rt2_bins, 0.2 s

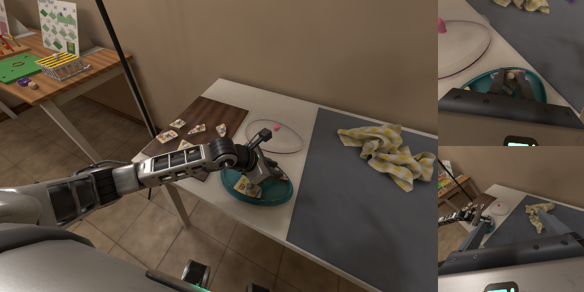R 325 -406 385, 75 49 -44, 54 -84 0, 110. L 437 -61 37, 39 -70 -60, -88 -48 0, 28. Base. Head 17 49. Camera 114 23 477, 62 19 -76, 29 -96 0

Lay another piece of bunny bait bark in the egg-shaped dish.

0 128 128 128 128 128 128 0 129 131 146 130 129 126 126 128 128 128 128 128
